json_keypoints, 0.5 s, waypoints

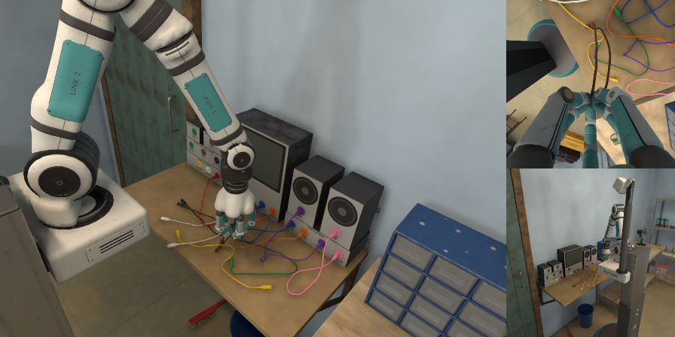R 366 -173 221, 0 0 -100, 17 -99 0, 3, tips 0 -10 144, 10 -4 143, 6 8 144, -5 7 143, -9 -4 143. Base. Camera -96 -623 853, 63 55 -55, 69 -72 7
{"arm": {"points": [365.6, -172.9, 341.0, 363.6, -162.1, 220.9, 367.4, -184.6, 221.0], "thumb": [0.0, -10.1, 143.7], "index": [10.0, -4.5, 143.4], "middle": [5.8, 8.1, 143.6], "ring": [-5.0, 6.5, 143.4], "little": [-9.0, -3.5, 143.2]}, "base": [0.0, 0.0, 0.000]}

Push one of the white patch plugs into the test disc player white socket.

{"arm": {"points": [409.4, -69.3, 441.0, 408.8, -59.2, 321.0, 408.9, -79.2, 321.0], "thumb": [0.0, -3.2, 139.6], "index": [-1.6, 0.7, 135.8], "middle": [-2.0, -2.1, 135.6], "ring": [2.0, -3.0, 136.3], "little": [2.4, 1.0, 135.9]}, "base": [0.2, 0.0, 0.000]}
